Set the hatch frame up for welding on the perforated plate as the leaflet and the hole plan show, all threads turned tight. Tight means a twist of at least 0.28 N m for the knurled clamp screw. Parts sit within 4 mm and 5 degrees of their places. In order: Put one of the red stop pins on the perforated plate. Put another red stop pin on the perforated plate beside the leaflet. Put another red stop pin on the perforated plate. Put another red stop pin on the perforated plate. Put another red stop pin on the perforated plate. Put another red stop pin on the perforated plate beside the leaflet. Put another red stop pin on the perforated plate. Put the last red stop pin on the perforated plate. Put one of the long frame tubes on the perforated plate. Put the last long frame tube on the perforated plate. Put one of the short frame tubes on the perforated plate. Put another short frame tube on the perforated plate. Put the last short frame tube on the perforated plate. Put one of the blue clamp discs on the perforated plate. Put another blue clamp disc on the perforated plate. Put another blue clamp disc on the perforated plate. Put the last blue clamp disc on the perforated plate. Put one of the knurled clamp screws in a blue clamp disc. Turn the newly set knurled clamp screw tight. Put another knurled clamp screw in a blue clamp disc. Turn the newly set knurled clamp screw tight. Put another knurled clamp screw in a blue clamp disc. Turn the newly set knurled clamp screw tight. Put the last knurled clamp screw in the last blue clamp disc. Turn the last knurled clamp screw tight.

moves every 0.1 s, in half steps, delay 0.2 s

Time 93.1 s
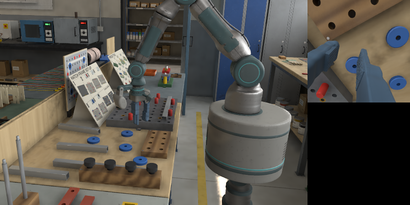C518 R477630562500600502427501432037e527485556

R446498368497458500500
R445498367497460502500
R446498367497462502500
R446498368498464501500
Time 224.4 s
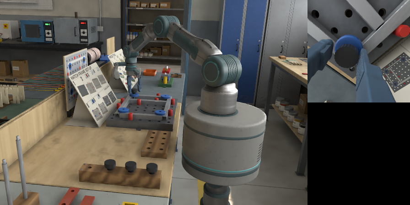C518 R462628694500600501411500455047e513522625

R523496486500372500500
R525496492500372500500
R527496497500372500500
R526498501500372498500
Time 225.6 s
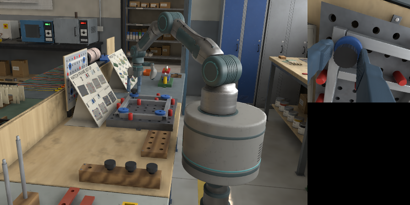C518 R472628697500600500600500500047e518518626

hold
hold
hold
hold
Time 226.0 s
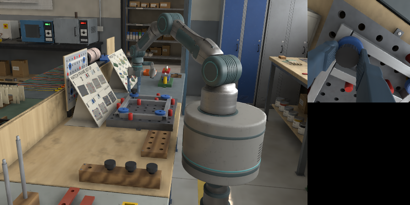C518 R472628697500600500599500512039e518519627

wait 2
R503498494500526500500
R501498488500554500500
R499498484500588500500
R497498480500612500500
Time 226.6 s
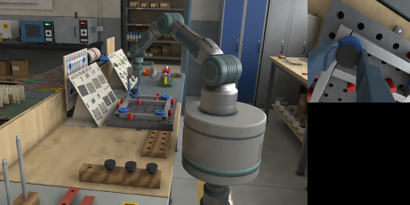C518 R472628696500600500600500495038e518518626

R492498479500626500500
R487498481500628500500
R485498486500628500500
R482498490500628500500
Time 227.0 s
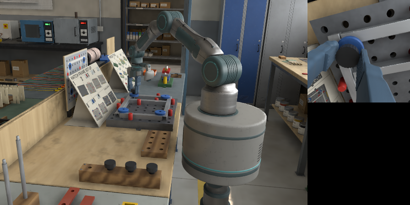C518 R470628693500600500565500424038e517516625

R480498494500628500500
R482498499499628502500
R482498503500628502500
R483498507500628502500
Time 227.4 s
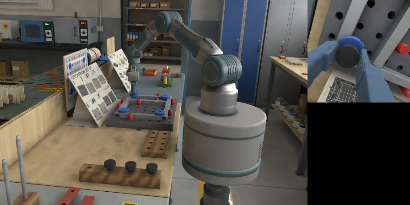C518 R466628692500600500482500402038e515518624

R486498513501630502500
R489498515501630502500
R493498517501628501500
R498498520502628501500
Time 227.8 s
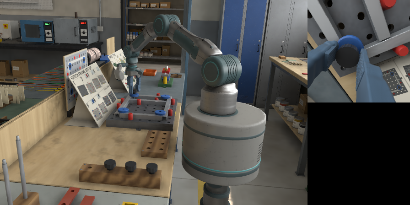C518 R462628694500600500412500453038e513522625

R503498519502628501500
R507498518502628500500
R511498518500628500500
R515498515500628500500
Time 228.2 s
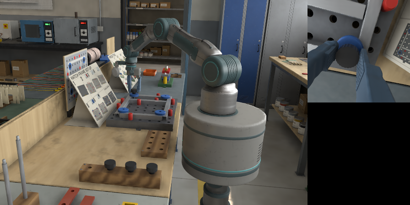C518 R462628698500600500404500528038e513525626

R519498513502628499500
R522498509501628499500
R523498504501628498500
R525498501501624498500
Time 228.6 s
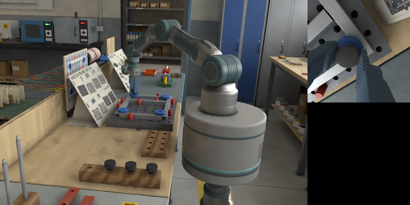C518 R465628701499600500461500592038e515527628

R520498497500602498500
R516498496500576498500
R510498497500542500500
hold
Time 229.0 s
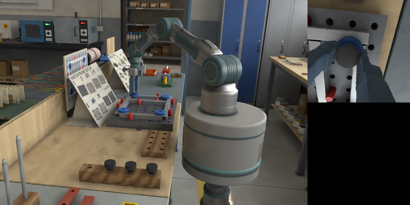C518 R469628701499600500537500593038e516524628

R504498500500502500500
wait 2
R504498500500500500510
R504498500500500500508
hold
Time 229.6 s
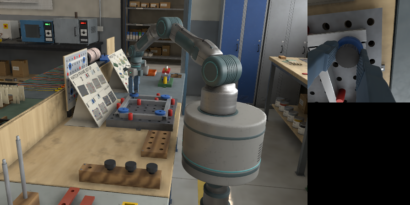C518 R469628701499600500549500587038e517523628

hold
R496494497500486500500
R493494499500462500500
R488496502500430500500
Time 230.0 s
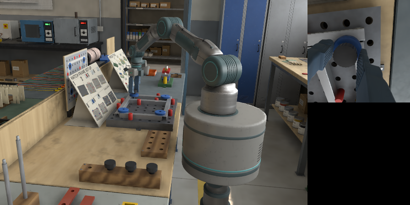C518 R470629701499600500549500587047e517524629

R483498501500398500500
R479498498500380500500
R477496492502372500500
R480496487502372500500
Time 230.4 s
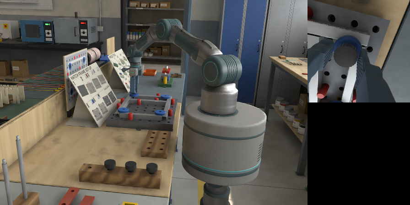C518 R467629702500600500497500600047e515527629

R484496481500372500500
R486496478499372502500
R491498476499372501500
R496496474501372502500
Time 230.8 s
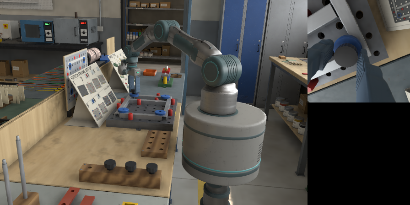C518 R463628700500600500420500561047e513527627

R501496472500372500500
R506494473500372500500
R511498475500372500500
R515496478500372500500
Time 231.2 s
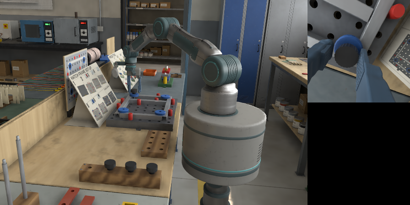C518 R462628695500600500403500476047e513522625

R520498480500372500500
R523496486500372500500
R525496492500372500500
R525496498500372500500
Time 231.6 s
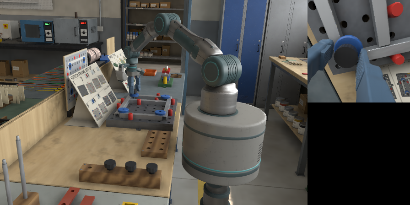C518 R465629691499600501457500410047e515517624

R524496501500372498500
R523498507500372498500
R521496512500372500500
R518498516500372500500
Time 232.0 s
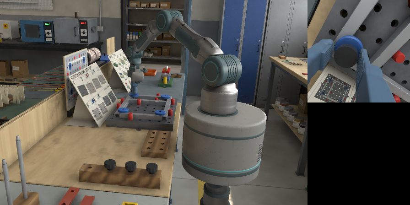C518 R469628692500600500543500410047e517515624

R513498518500372500500
R506498517502384499500
R501496515502408499500
R497494508502442500481
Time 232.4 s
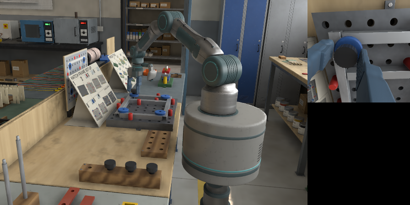C518 R472629695500600499597500477047e518518626

R498496500500474500500
hold
R502498496
hold
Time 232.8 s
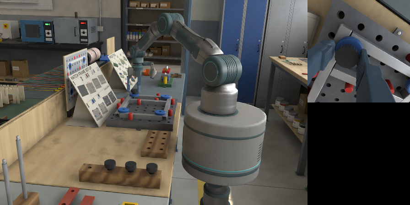C518 R472628697500600500599500512039e518519627

hold
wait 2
R503498492502524500500
R503498488502552500500
R499498482500588500500
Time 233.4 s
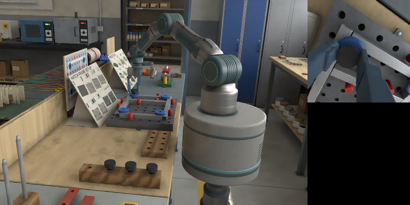C518 R472628697500600500599500511038e518519627

R497498480500612500500
R492498479498624500500
R489498481498626501500
R485498483498626501500
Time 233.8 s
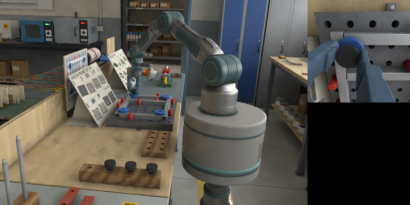C518 R471628694500600501586500450038e517517625

R484498488499626502500
R481498492499626502500
R480498498499628502500
R482498503500628502500
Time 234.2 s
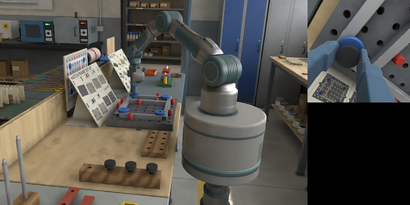C518 R467629692500600500506500400038e515517624

R483498507500626502500
R485498510501626502500
R488498515501626502500
R492498517501628501500
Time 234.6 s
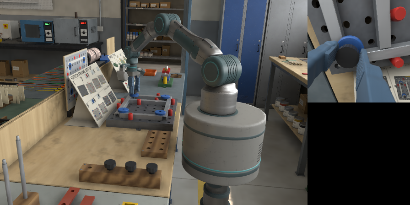C518 R463629693500600500427500432038e514520625

R498498520502628501500
R502498520502626501500
R506498519502626500500
R512498519500626500500
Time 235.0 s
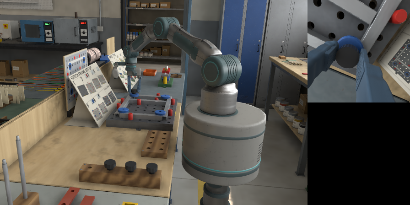C518 R462629697500600500401500513038e513525626

R514498516500624500500
R516498511502602499500
R514498506501576499500
R509498502501544498500
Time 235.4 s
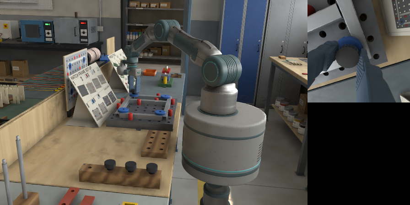C518 R464629700499600500436500577038e514527628

hold
hold
hold
R501498498502506501510
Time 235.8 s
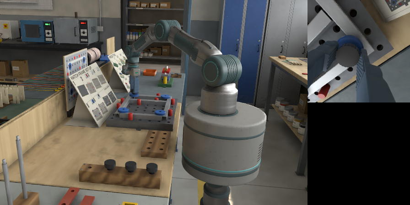C518 R465629701500600500456500590038e515527628

hold
hold
hold
hold
R501494498
